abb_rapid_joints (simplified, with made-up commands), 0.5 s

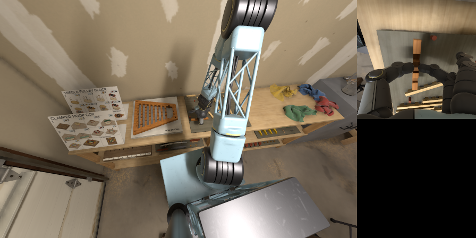R joints 22 39 5 137 48 -2 -58, 496 -135 65, 11 -1 -99, 98 -16 11, 9, tips 0 -18 158, 30 103 172, 0 14 160, -30 103 172. Torso joints 652. Base. Head -16 57. Camera 7 183 930, 52 -15 -84, -27 -96 0
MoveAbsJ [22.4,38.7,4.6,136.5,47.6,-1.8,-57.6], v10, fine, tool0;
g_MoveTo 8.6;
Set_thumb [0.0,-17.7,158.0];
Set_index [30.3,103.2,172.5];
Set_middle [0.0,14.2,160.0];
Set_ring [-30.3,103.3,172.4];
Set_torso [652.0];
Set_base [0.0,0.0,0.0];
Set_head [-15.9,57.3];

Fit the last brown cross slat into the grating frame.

MoveAbsJ [1.6,33.9,-11.7,135.6,48.2,7.1,-36.9], v200, fine, tool0;
g_MoveTo 0.0;
Set_thumb [0.0,-12.8,155.7];
Set_index [30.3,98.2,175.5];
Set_middle [0.0,6.4,156.0];
Set_ring [-30.3,98.3,175.4];
